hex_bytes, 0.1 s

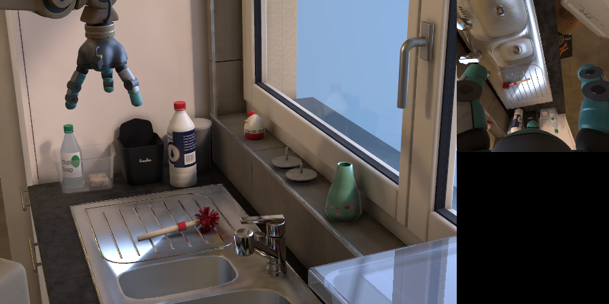R -269 432 1542, 0 100 0, -89 0 45, 132, tips 0 -77 120, 66 38 120, -66 38 120. Camera 907, -1 35 94, 100 3 0

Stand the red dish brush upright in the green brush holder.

7537ED86E8177E87B32428008307F67E07ED7F98207ED7F9
